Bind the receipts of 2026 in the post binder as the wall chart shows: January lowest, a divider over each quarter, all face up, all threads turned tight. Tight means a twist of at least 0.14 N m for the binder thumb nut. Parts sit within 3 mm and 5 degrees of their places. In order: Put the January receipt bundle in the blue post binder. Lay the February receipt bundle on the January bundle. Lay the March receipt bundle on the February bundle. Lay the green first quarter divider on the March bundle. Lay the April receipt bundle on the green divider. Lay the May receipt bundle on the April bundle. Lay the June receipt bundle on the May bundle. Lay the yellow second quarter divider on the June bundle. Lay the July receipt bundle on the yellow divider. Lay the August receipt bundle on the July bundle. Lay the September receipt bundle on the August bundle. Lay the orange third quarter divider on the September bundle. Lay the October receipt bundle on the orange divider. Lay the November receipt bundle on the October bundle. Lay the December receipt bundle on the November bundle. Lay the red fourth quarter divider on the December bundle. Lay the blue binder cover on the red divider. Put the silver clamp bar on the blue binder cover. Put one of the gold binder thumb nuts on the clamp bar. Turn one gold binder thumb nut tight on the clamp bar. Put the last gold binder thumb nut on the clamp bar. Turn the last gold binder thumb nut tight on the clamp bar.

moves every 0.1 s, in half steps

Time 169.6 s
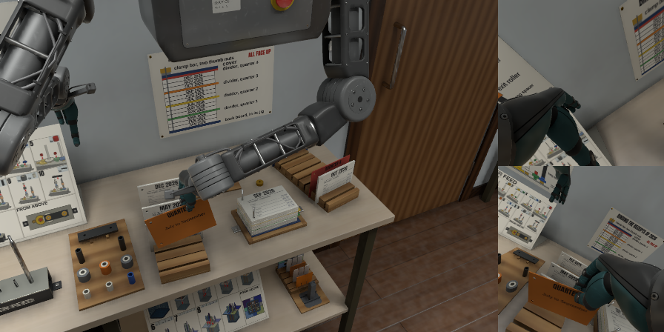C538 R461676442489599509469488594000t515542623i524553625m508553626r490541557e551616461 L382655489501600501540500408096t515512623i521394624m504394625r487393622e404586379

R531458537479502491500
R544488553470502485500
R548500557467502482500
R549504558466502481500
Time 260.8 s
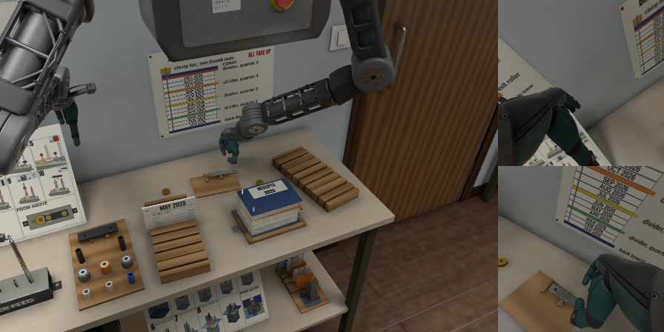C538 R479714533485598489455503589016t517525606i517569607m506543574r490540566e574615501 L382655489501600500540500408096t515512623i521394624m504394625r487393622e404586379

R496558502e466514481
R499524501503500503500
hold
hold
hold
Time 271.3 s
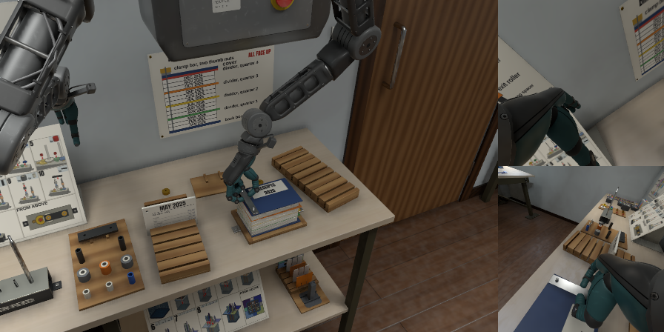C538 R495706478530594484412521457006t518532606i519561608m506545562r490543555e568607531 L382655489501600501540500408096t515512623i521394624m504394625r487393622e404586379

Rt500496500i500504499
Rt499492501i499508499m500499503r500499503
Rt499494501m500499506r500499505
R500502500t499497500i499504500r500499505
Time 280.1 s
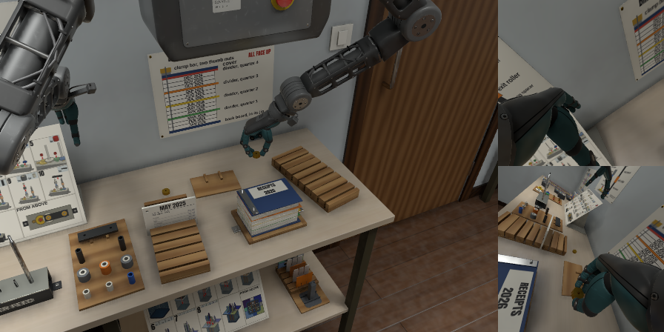C538 R502690513502600503400501509018t516532624i524566625m506564625r489543556e600591520 L382655489501600501540500408096t515512623i521394624m504394625r487393622e404586379

R459498395499472501500
R461502399499472501500
R465508406499476501500e464538491
R473522427500484500500
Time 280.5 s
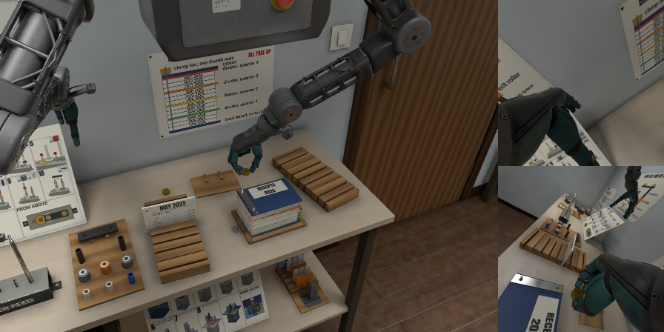C538 R494691492500600503401500490018t516531624i524565625m506563625r489543556e593598518 L382655489501600500540500408096t515512623i521394624m504394625r487393622e404586379

R482532447
R491524472
R497510489
hold
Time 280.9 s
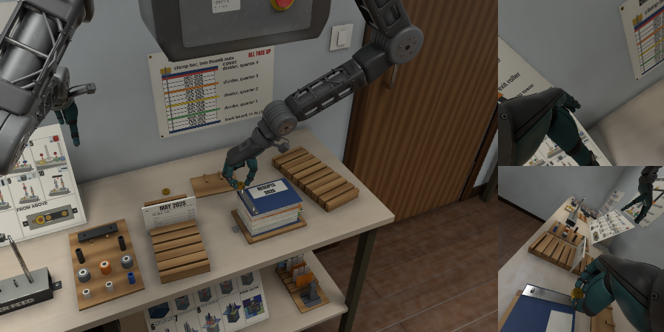C538 R491695485500600503401501487018t516531624i524565625m506563625r489543556e590603514 L381655489501600501540500408096t515512623i521394624m504394625r487393622e404586379

hold
hold
R503504503500502500500
R507508504500504500500
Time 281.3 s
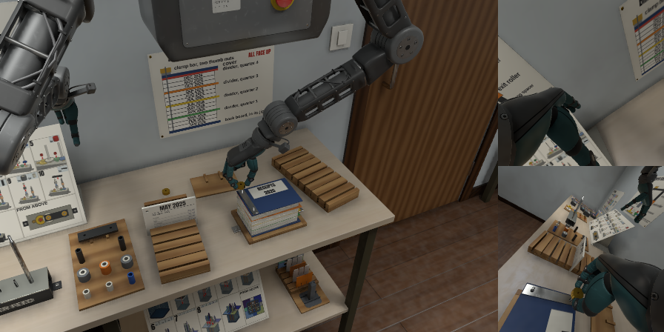C538 R492696485500600503401501488018t516531624i524565625m506563625r489543556e590603514 L381655489501600501540500408096t515512623i521394624m504394625r487393622e404586379

R506512503
R503512500
R499508499
R500504500
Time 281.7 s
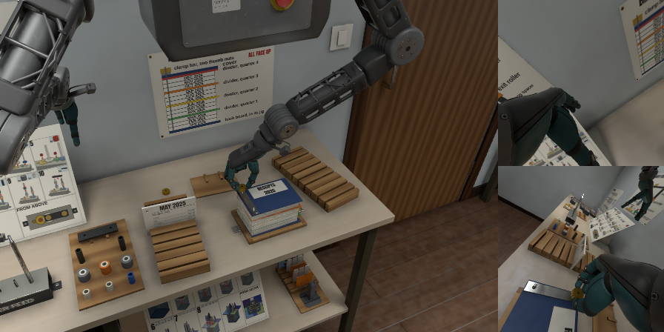C538 R492698485500600503401501489018t516531624i524565625m506563625r489543556e590603513 L381655489501600501540500408096t515512623i521394624m504394625r487393622e404586379

hold
hold
hold
R500502500
R500506500
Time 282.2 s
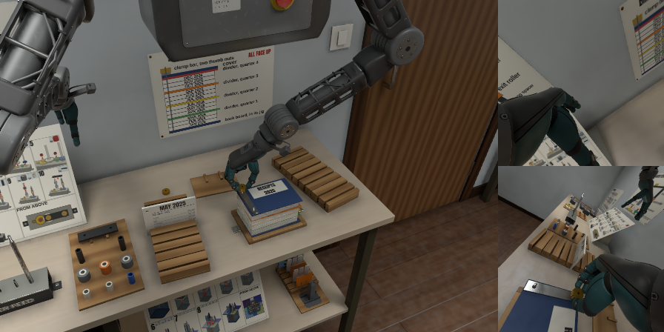C538 R492698485500600503401501489018t516531624i524565625m506563625r489543556e590603513 L382655489501600501540500408096t515512623i521394624m504394625r487393622e404586379

R500508500
R499508499
R500508500
R500508500
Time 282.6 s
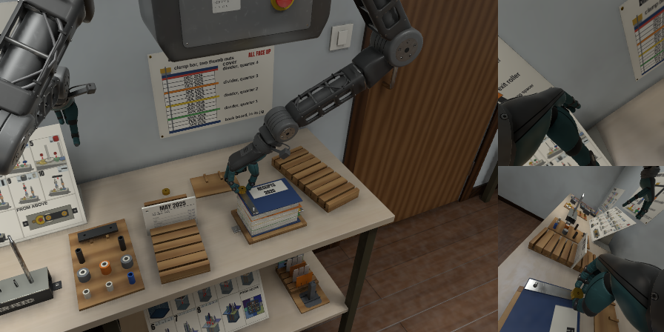C538 R492700485500600503401501489018t516531624i524565625m506563625r489543556e589604512 L382655489501600501540500408096t515512623i521394624m504394625r487393622e404586379

R500508500t500509498m501499500
R499508501t500507498i499494499m501500500
R500500500t500509498m500499500
Rt501509497m500499500
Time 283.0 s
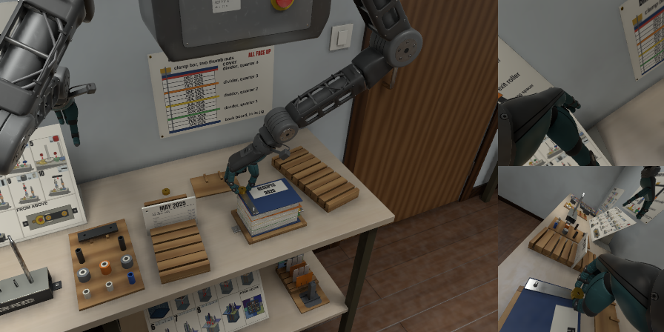C538 R492700485500600503401501489018t515531624i524565625m506563625r489543556e589604512 L382655489501600501540500408096t515512623i521394624m504394625r487393622e404586379

hold
hold
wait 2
R499500501500496500500t501506499i499496499
R500502500500488500500t500501500i500499500m500499500
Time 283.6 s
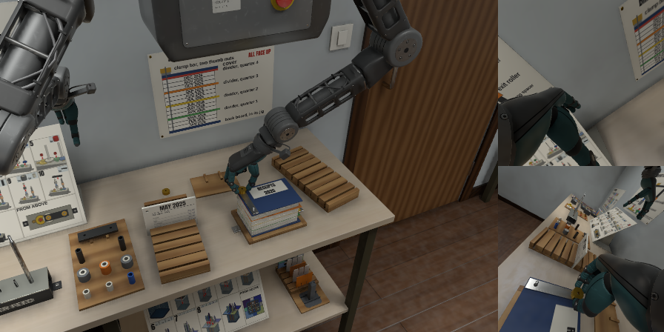C538 R492700485500600503401501487018t515531624i524565626m506563625r489543556e589604512 L382655489501600501540500408096t515512623i521394624m504394625r487393622e404586379

R500502500500462500500t500498500i500502500m500502500e476496557
R501502501500432500500t500497500i500504500m500504500e454490594
R501502501500416500500t500497500m500504500e431486616
R503502503500412500500e415482615
